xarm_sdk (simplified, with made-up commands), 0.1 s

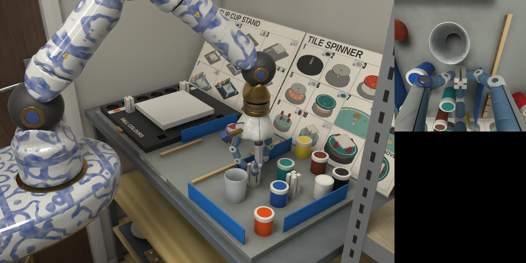R 478 -226 76, -1 1 -100, 46 89 0, 25, tips 0 -19 146, 18 11 146, -18 10 146. Base. Camera -85 -847 644, 47 73 -49, 83 -56 -3
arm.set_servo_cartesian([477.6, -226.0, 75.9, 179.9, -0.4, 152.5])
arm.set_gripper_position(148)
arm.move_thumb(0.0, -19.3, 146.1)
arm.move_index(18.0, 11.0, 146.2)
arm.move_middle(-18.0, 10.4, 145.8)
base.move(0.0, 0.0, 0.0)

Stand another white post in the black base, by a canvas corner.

arm.set_servo_cartesian([478.0, -225.6, 97.6, 179.9, -0.3, 152.5])
arm.set_gripper_position(49)
arm.move_thumb(0.0, 0.3, 136.1)
arm.move_index(-6.9, -4.0, 130.2)
arm.move_middle(6.0, -3.6, 130.9)
base.move(0.1, -0.1, 0.0)
